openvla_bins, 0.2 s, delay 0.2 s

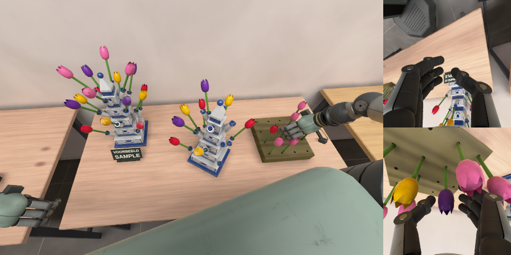R 462 8 791, -24 25 94, -82 47 -33, 45, tips 0 -32 145, 23 30 147, 0 30 147, -23 30 146. L -441 241 510, 20 40 89, -89 -31 34, 14, tips 0 16 145, 23 -15 146, 0 -15 147, -23 -15 147. Base. Head -19 55. Camera 832, 0 -57 -82

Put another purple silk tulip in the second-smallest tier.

129 126 129 128 128 128 57 128 133 128 128 122 128 128 122 128 128 122 128 128 128 128 128 128 128 28 128 128 128 128 128 128 128 128 128 128 128 128 128 128 128 128 128
